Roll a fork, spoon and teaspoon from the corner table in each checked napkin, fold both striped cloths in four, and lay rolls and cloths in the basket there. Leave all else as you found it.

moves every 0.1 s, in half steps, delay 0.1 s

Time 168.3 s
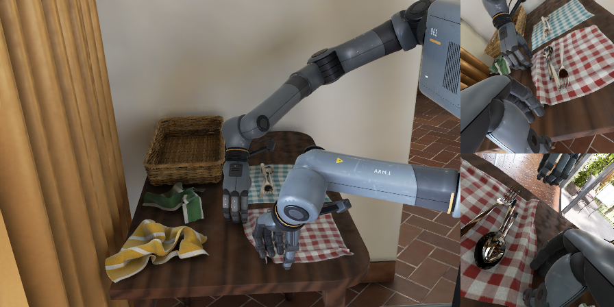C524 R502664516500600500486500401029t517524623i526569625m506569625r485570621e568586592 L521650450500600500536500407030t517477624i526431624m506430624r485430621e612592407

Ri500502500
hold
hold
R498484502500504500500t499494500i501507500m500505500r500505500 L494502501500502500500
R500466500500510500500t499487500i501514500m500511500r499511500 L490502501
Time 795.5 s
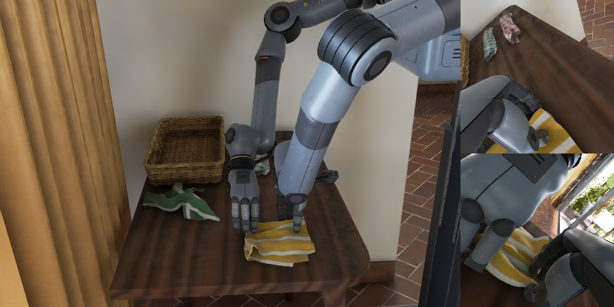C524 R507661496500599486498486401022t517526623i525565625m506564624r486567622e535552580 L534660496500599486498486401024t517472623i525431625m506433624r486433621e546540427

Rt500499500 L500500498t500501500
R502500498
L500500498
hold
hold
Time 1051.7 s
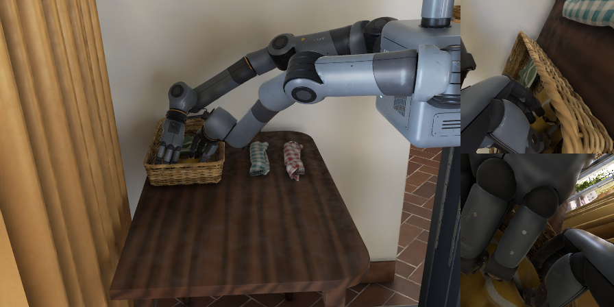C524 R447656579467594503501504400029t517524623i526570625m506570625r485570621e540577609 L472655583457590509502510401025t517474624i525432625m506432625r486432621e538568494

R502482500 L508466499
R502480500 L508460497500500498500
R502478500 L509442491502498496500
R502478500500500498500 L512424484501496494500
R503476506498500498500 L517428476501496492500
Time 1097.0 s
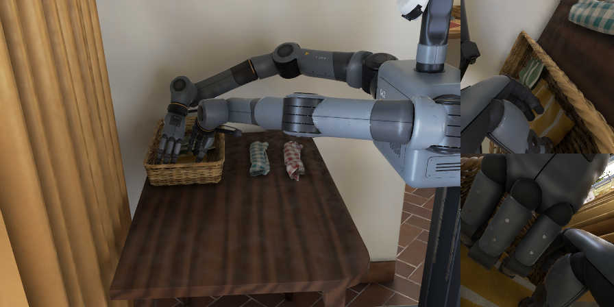C524 R448653586467595501501502400049t517512624i526578625m506578625r485577621e543586617 L471652585465594505501505400036t517480624i526427625m506427625r485427621e536588489

Rt500501500i500498500
Rt500511498i499492499m500495499
Rt500503500i500498500m500499500
Rt500509498i500495499m500497499
Rt500498500i500503500m500501500
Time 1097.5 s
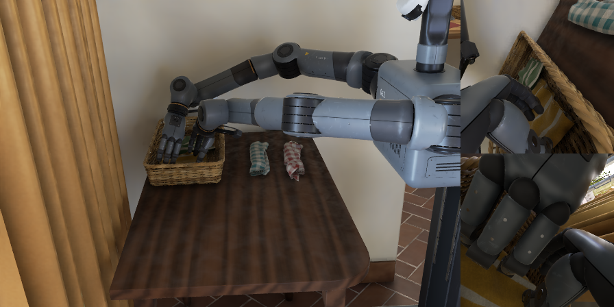C524 R448653586467595502501502400032t517523623i526570624m506572624r485574621e543586617 L471652585465594505501505400036t517480624i526427625m506427625r485427621e536588488

hold
hold
hold
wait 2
R500508500 L498506500
R502514500 L498512502e501504510
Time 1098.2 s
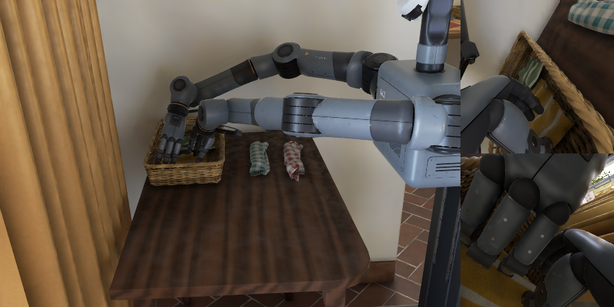C524 R448653586467595502501502400036t517521623i526573624m506573624r485574621e543586617 L471652585465594505501505400036t517480624i526427625m506427625r485427621e536588488

R502516498498500500500 L498516504e503502512
R500516498 L500516504e503506508
R500516498 L500516502
R502516498 L498516502
R502516498 L498516502
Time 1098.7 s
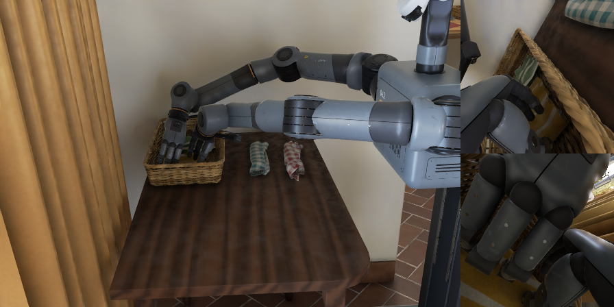C524 R448658585467595501501501400036t517520623i526573624m506573624r485574621e543589616 L470657586465594505501505400036t517480624i526427625m506427625r485427621e537590491

R500516498498500500500 L500516504
R500514500e496502496 L498514504
R500514500 L498514502
R500510500 L500510500
hold
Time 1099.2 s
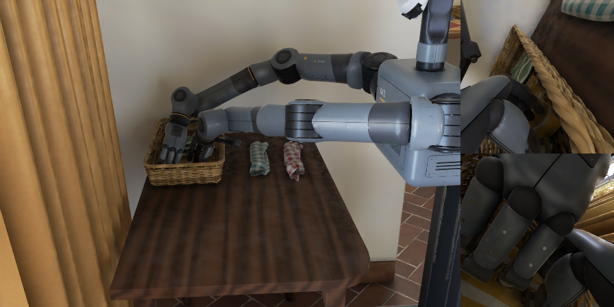C524 R448661585467594500501500400036t517520623i526573624m506573624r485574621e542590616 L470661587465594505501505400036t517480624i526428625m506427625r485427621e538593493

L500504500
hold
Li500499500
Ri500501501
Rt500502500i500499500m500498500r500497500 Lt500496500i500502500m500503500r500504500
R500506504t500505500i500496500m500496500r500495500 L500504504t500495500i500504500m500505500r501506500
R501506506i500496500m500496500r500495500 L499504508t500495500m500505500
R501506510t500504500m500496500r500495500 L499504508t500496500i500504500m500505500r501506500
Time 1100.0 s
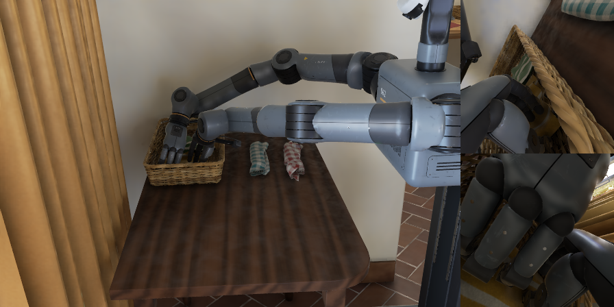C524 R448661585467594499501500400031t517523623i526572625m506570624r485570621e543591616 L470661587465594505501506400029t517476624i526429624m506431625r485431621e539594495

R499506510t500503500i500495500m500496500r500495500 L499504506t500496500i500504500m500505500r501506500
R499506510t500503500i500495500m500496500r500495500 L499504506t500496500i500503501m500505500r501506500
R499506510t500503500i499495500m500496500r500495500 L499504506t500496500i500503501m500505500r501506500
R499506510t500503500i499494500m500495500r500495500 L499504506t500495500i500504500m500505500r501506500
R499506508t500503500i499494499m500495500r500495500 L499504506t500495500i499505500m500506500r501506499
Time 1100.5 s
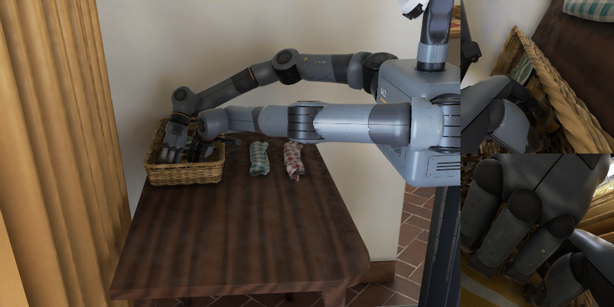C524 R448661587467594499501500400022t517528623i525567625m506565624r486563621e543591616 L470661589465594505501506400018t517471624i525435625m506437625r486440621e540594497

R499506508t500503500i499493499m500495500r500495500 L498504504t500495500i500505500m500506500r501506499
Rt500504500i499494500m500495500r500495500 Lt500494500i500505500m500506500r501506500
Rt500504500m500496500r500495500 L498504502t500494500i499506500m500506500
R500506504t500504500i500495500m500496500r500495500 Lt500493499i499506499m500506499r500505500
Rt500504500i499493499m500495500r500495500 Lt500494499i499507499m500506499
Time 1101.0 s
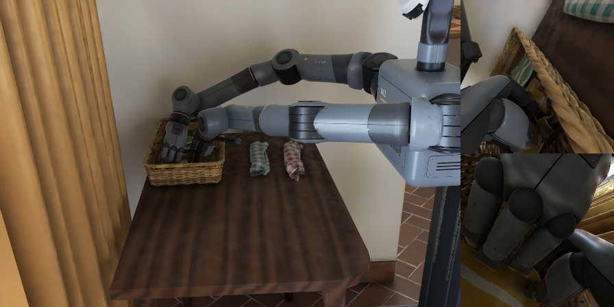C524 R448661588467594499501500400010t517532623i525560625m506557624r487555621e543591616 L470660590465594505501506400004t517464624i525441625m506446625r487449621e541595498

R498506504t500505500i499493499m500495500r500495500 Lt500493499i499507499m500506499
R498504504t500505500i499493499m500495500r500495500 L500502500t501496499i500502499m500502499
R500502502t500506499i499493499m500494499 Lt502484495i499509497m500506497
R500502502t500502499i499492499m500494499 L498500498t504472489i499516494m500509495
R500500502t501509498i499494498m500496498 L500498500t505465484i498520491m500512494
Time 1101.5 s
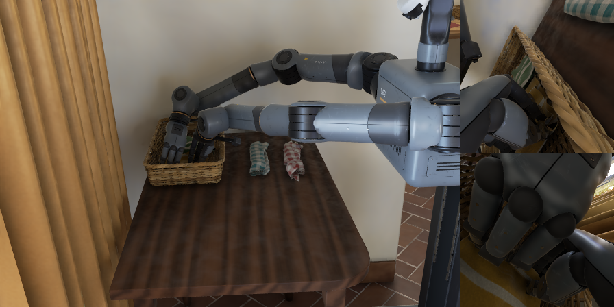C524 R448661588467594500501500400003t516534624i524555626m506553626r487548621e543591616 L470660590465594505501506400000t516463624i524444625m506449626r487452621e541595498

R500498502t502522493i499488495m500493496 L500498500
R498496502t504534486i499483492m500490494 L500496500
Rt505537484i498481491m500488494 Lm500513493
R500500500 L500498500
hold
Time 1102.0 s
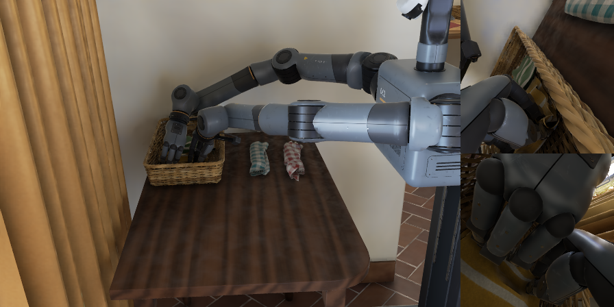C524 R448660588467595500501500400000t517535624i524551625m506551626r487547621e543590616 L470660590465594505501505400000t516462624i524446625m506448626r487452621e540594498

hold
Rm500487493
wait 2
R500492504 L500492502502500500500
R501482506502500500500 L500484504506500501500
R501478508504500500500 L501478506508500503500
R501478508504500500500 L502478504508500501500
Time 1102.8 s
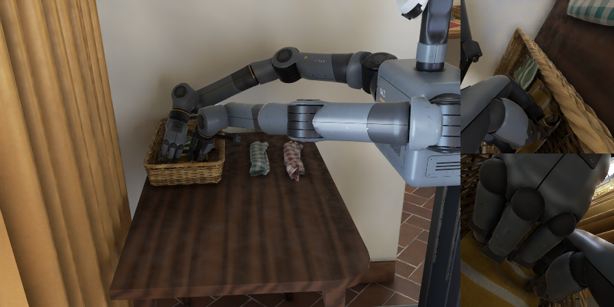C524 R448658589467595501501501400000t517537624i524553626m506552626r487547621e543588617 L470657591464593507501508400000t516462624i524446625m506448626r487452621e539593496

R499478508504500500500 L502480504508500501500
R499478510504500500500 L501482506510500503500
R501480510504500500500 L501482506510500501500
R501478510504500500500 L503480506508500501500
R501478508504500500500 L503480506508500501500
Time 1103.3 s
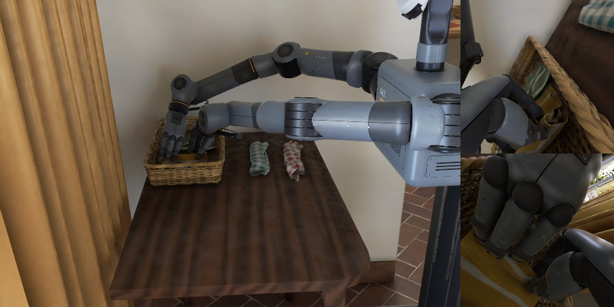C524 R448653592468595504501505400000t517537624i524553626m506552626r487547621e544585617 L470652593463592514501516401000t516462624i524445625m506448626r487452621e538591492

R501480508 L500482504508500501500
R500488504502500502500 L500488502
hold
hold
hold
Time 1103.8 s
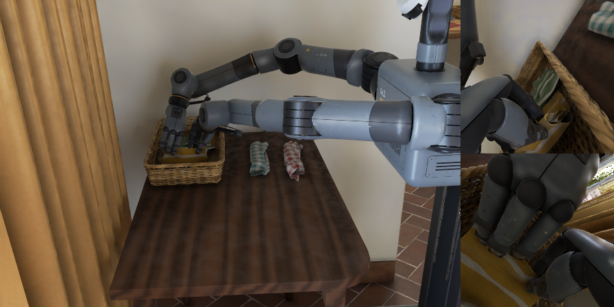C524 R448649594467594506501507400000t517537624i524553626m506552626r487547621e544583618 L470649594462591519501521402000t516462624i524445625m506448626r487452621e537589490

L500500500
R500498500 L500498502
R501490508502500500500 L501490508506498501500
R500480514504500500500 L502482514510498503500
R500476516506500499500 L502478516513500505500
R500476516506500499500 L504478516513500505500e498488498
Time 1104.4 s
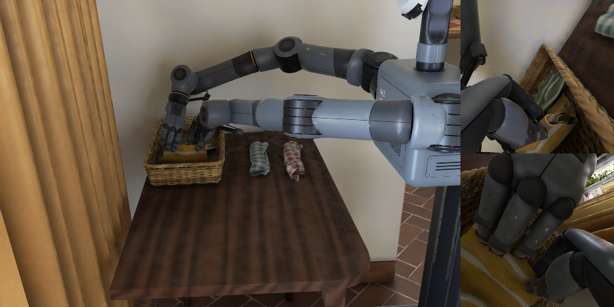C524 R448646596467594508501509400000t517537624i524553626m506552626r487547621e545582618 L470646596461589523502526403000t516462624i524445625m506448626r487452621e537589490

R500476518506500499500e500496500 L502478516514500502500e500486500
R500476518e502486498 L502476516514500502500e502490502
R500476516504500502500e502482498 L502476516512500503500e498488498
R500474514506500501500 L504476514512500503500e498492500
R502474514506502499500e500494502 L504476514514500502500e500500496
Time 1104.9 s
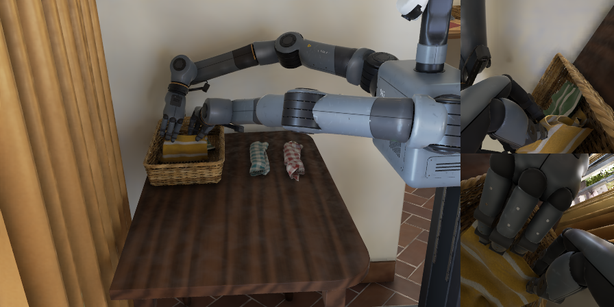C524 R448640601467594513502514401000t517537624i524553626m506552626r487547621e545578618 L470640601458584533501537407000t516462624i524445625m506448626r487452621e537586490

R500474514506500499500e502488498 L502476514514500502500e497512494
R500476514504500500500e500490498 L502478514512500501500e497520492
R499474512504500500500e500486496 L502478514510500501500e495520494
R500476514e504490498 L504478514508500501500e498516496
R500474514502500500500 L502474514508500501500e502512500
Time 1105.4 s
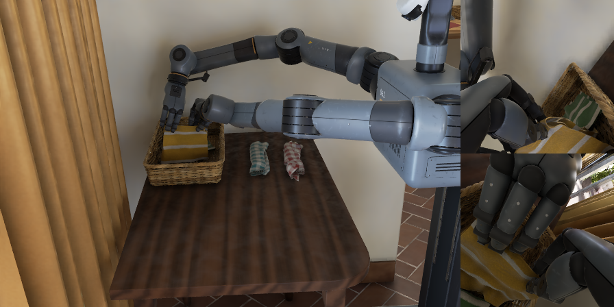C524 R448633605468593517501518402000t517537624i524553626m506552626r487547621e546575617 L471633605457580543501547412000t516462624i524445625m506447627r487452621e536589489

R500472514502500500500 L502474514510500501500e502508500
R499472512502500502500 L501474512510500501500e500504502
R501474510504500502500 L503474512508500499500e500506504
R501474510 L503476512508500499500
R501484506 L503486508
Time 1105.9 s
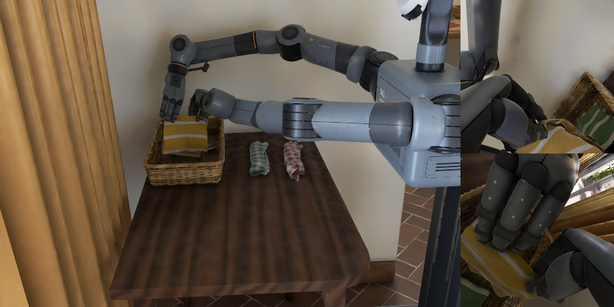C524 R448626608467592519501521402000t517537624i524553626m506552626r487547621e546572617 L471625609457576549501554416000t516462624i524445625m506447627r487452621e537590489

L500496502
R498500498
hold
hold
hold
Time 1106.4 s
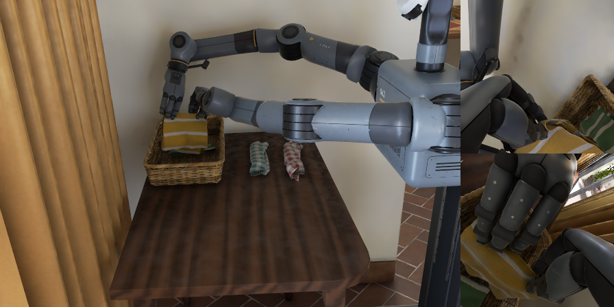C524 R448624609467592519501521402000t517537624i524553626m506552626r487547621e546572617 L471624609457575550501556417000t516462624i524445625m506447627r487452621e537591489

hold
hold
hold
hold
hold
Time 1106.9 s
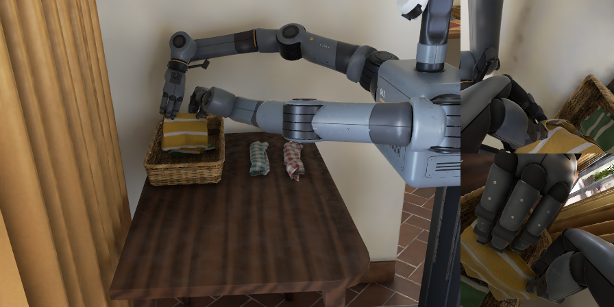C524 R448624609467592519501521402000t517537624i524553626m506552626r487547621e546572617 L471624609457575550501556417000t516462624i524445625m506447627r487452621e537591489

hold
hold
hold
hold
hold
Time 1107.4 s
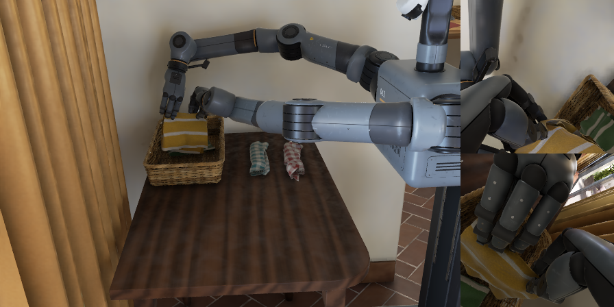C524 R448624609467592519501521402000t517537624i524553626m506552626r487547621e546572617 L471624609457575550501556417000t516462624i524445625m506447627r487452621e537591489

hold
hold
hold
hold
hold
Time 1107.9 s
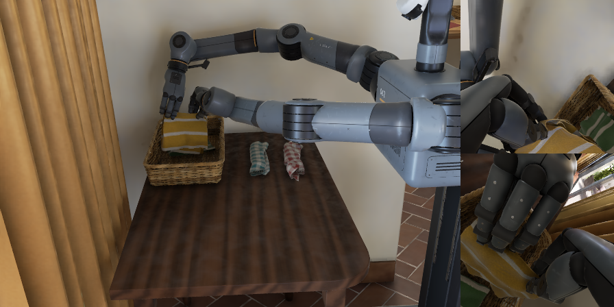C524 R448624609467592519501521402000t517537624i524553626m506552626r487547621e546572617 L471624609457575550501556417000t516462624i524445625m506447627r487452621e537591489

hold
R500514498502500500500 L502512500
R500526496504500500500 L502526498
R500532496506500499500 L500530498498500500500
R497530494506500499500 L500528496
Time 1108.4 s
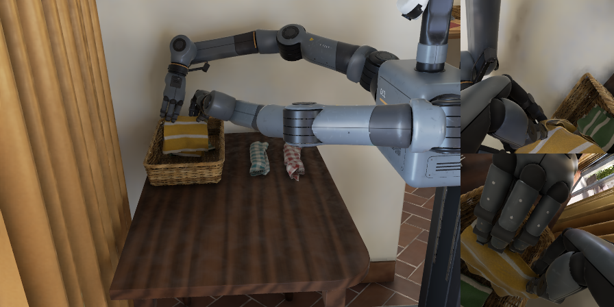C524 R448628609467592521501523403000t517537624i524553626m506552626r487547621e546572617 L471628609457575549501555417000t516462624i524445625m506447627r487452621e537593489

R499526492504500500500 L501526494498500500500
R501524492504500502500 L501526492496500500500
R501522488 L501522490494500501500
R500520484502500500500 L502520486494500499500
R500518480 L502518480494500499500
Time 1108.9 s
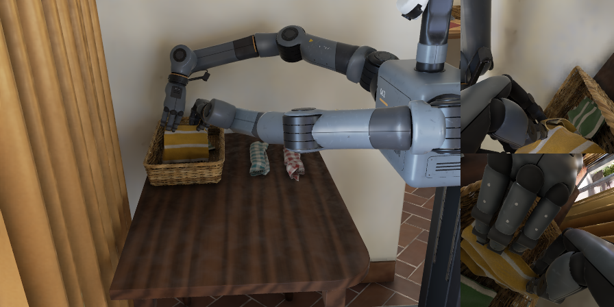C524 R448635606467591525501526404000t517537624i524553626m506552626r487547621e546573617 L471634607456577547501552415000t516462624i524445625m506447627r487452621e537596489

R499518476 L501518476494500501500
R499518474502500500500 L501518476494500501500
R499518476 L501518478494500499500
R499516478 L501518478492500499500
R502518480 L502518480490500499500
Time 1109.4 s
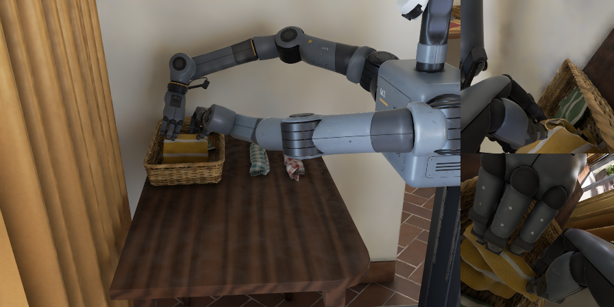C524 R448640600467591526501528404000t517537624i524553626m506552626r487547621e545574616 L471640600457580542501547412000t516462624i524445625m506447627r487452621e536598484

R502518480498500500500 L500518480490500499500
R500518480 L502516480490500499500
R500520480498500500500 L502518480490500499500
R499518478498500500500 L500518480490500499500
R499518478498500500500 L500518480490500497500e496468504
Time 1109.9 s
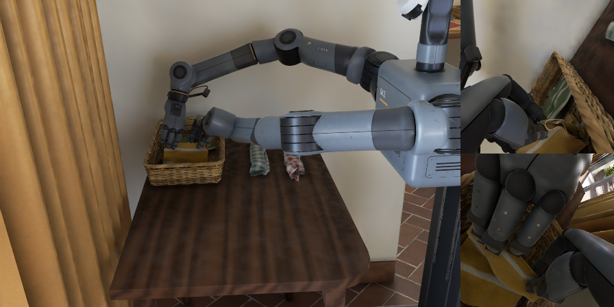C524 R448645595468591525501526404000t517537624i524553626m506552626r487547621e544575616 L471645595457584534501539408000t516462624i524445625m506447627r487452621e535595481

R500518480498500500500 L500516480490500497500
R500518482496500500500 L500516480490500499500
R500518480 L500516480490500499500e499492494
R499518478498500500500 L500516480488500499500e498492496
R499516478498500500500 L500516480486500498500e500494500
